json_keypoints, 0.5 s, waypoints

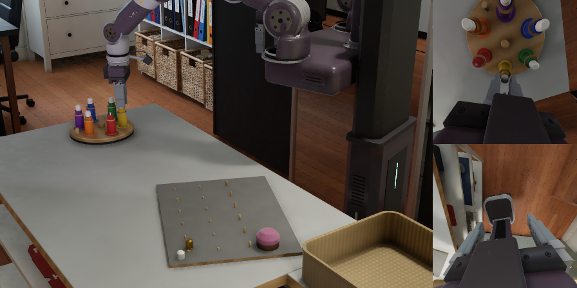R 328 -123 217, 0 0 -100, 0 -100 0, 94. L 566 332 100, 0 0 -100, 58 -82 0, 21. Base. Camera -882 1661 789, 58 -71 -39, -78 -62 -1
{"right": {"points": [328.1, -123.1, 337.1, 327.8, -66.3, 217.0, 327.9, -180.3, 217.2]}, "left": {"points": [566.2, 331.3, 220.0, 578.1, 315.0, 100.0, 554.3, 348.5, 100.1]}, "base": [0.0, 0.0, 0.000]}

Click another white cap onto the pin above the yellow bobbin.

{"right": {"points": [328.0, -123.1, 336.9, 327.8, -66.4, 216.8, 327.8, -180.4, 217.0]}, "left": {"points": [566.1, 332.1, 217.8, 576.9, 317.4, 97.8, 555.5, 347.7, 97.9]}}
